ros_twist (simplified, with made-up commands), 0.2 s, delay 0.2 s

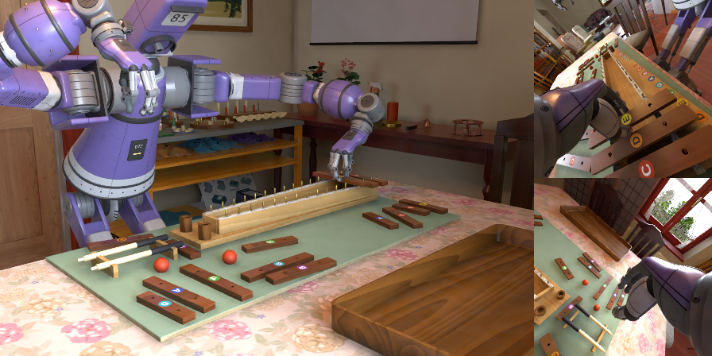R 460 -229 337, 0 0 -100, 98 17 0, 36, tips 15 21 124, 24 72 125, 6 72 125, -10 40 67. L 445 436 90, -2 0 -100, 0 100 0, 23, tips 15 -27 124, 24 -65 126, 6 -66 125, -10 -43 56. Base. Camera 1434 -779 448, -71 66 -23, 68 73 0

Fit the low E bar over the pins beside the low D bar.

right_twist: {linear: {x: 0.000, y: 0.000, z: 0.000}, angular: {x: 0.00, y: 0.00, z: 0.00}}
right_gripper: {position: 0.036}
right_thumb: {thumb_x: 0.000, thumb_y: 0.000, thumb_z: 0.000}
right_index: {index_x: 0.000, index_y: 0.000, index_z: 0.000}
right_middle: {middle_x: 0.000, middle_y: 0.000, middle_z: 0.000}
right_ring: {ring_x: 0.000, ring_y: 0.000, ring_z: 0.000}
left_twist: {linear: {x: 0.000, y: 0.000, z: 0.000}, angular: {x: 0.00, y: 0.00, z: 0.00}}
left_gripper: {position: 0.027}
left_thumb: {thumb_x: -0.001, thumb_y: 0.009, thumb_z: 0.000}
left_index: {index_x: 0.001, index_y: -0.005, index_z: 0.002}
left_middle: {middle_x: 0.000, middle_y: -0.007, middle_z: 0.002}
left_ring: {ring_x: 0.000, ring_y: 0.000, ring_z: 0.000}
cmd_vel: {linear: {x: 0.000, y: 0.000}, angular: {z: 0.00}}
